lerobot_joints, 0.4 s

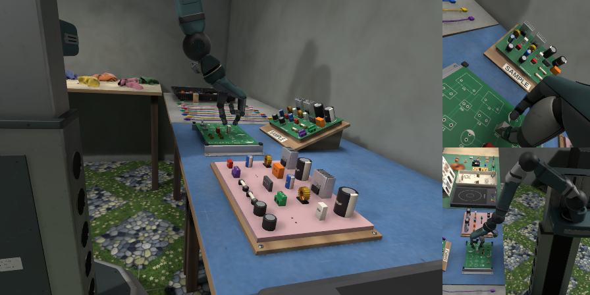R joints 91 48 116 -22 1, 65 -526 866, 1 -1 -100, -4 -100 1, 7, tips 15 31 124, 15 62 126, 6 44 71. Torso joints 725. Base. Camera -671 -303 1044, 91 -25 -33, -24 -97 8
{"j1.pos": 91.2, "j2.pos": 48.5, "j3.pos": 116.0, "j4.pos": -22.0, "j5.pos": 1.4, "grip.pos": 7, "thumb_x.pos": 15.3, "thumb_y.pos": 31.1, "thumb_z.pos": 124.3, "index_x.pos": 15.3, "index_y.pos": 62.0, "index_z.pos": 125.8, "middle_x.pos": 6.3, "middle_y.pos": 44.3, "middle_z.pos": 71.0, "t1.pos": 724.7, "forward.pos": 0.0, "left.pos": 0.0, "turn_left.pos": 0.0}

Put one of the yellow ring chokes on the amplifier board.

{"j1.pos": 90.6, "j2.pos": 46.2, "j3.pos": 114.9, "j4.pos": -19.3, "j5.pos": 2.0, "grip.pos": 9, "thumb_x.pos": 15.3, "thumb_y.pos": 30.1, "thumb_z.pos": 124.3, "index_x.pos": 15.3, "index_y.pos": 64.0, "index_z.pos": 125.8, "middle_x.pos": 6.1, "middle_y.pos": 44.1, "middle_z.pos": 73.5, "t1.pos": 724.6, "forward.pos": 0.0, "left.pos": 0.0, "turn_left.pos": 0.0}
